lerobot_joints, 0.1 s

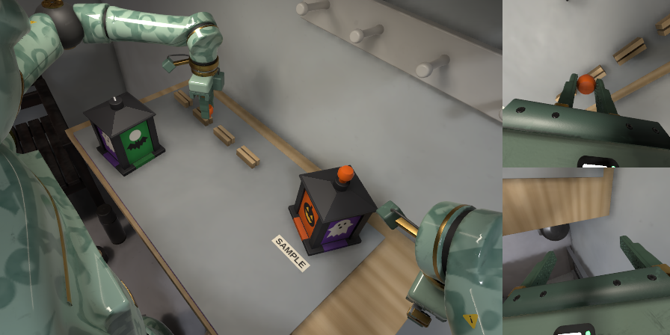R joints 93 68 -69 118 -144 113 -89, 506 -343 244, 43 -10 -90, 89 19 41, 110. L joints 100 48 -94 90 -122 104 138, 540 284 137, 1 -1 -100, 78 62 0, 30. Torso joints 300. Base. Camera 162 -286 695, 46 47 -76, 76 -65 6
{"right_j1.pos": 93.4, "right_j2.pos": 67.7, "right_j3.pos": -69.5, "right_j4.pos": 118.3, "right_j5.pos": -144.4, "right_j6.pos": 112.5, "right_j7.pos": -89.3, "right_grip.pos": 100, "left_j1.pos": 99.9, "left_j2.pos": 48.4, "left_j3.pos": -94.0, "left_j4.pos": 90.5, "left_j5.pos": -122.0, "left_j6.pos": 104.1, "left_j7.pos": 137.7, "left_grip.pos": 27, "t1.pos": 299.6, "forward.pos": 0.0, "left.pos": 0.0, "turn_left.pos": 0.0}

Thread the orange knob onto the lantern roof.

{"right_j1.pos": 93.4, "right_j2.pos": 67.7, "right_j3.pos": -69.5, "right_j4.pos": 118.3, "right_j5.pos": -144.4, "right_j6.pos": 112.6, "right_j7.pos": -89.3, "right_grip.pos": 100, "left_j1.pos": 105.5, "left_j2.pos": 56.5, "left_j3.pos": -96.0, "left_j4.pos": 100.3, "left_j5.pos": -120.3, "left_j6.pos": 107.5, "left_j7.pos": 120.6, "left_grip.pos": 20, "t1.pos": 299.6, "forward.pos": 0.1, "left.pos": 0.1, "turn_left.pos": 0.0}
